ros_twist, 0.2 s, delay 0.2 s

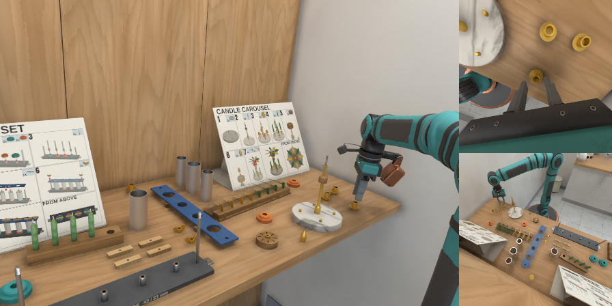R 373 -395 58, 6 4 -100, 50 -87 0, 34. Camera 56 700 517, 59 -74 -32, -77 -64 8

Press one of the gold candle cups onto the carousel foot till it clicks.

twist: {linear: {x: 0.004, y: -0.004, z: -0.079}, angular: {x: 0.00, y: 0.00, z: 0.00}}
gripper: {position: 0.034}
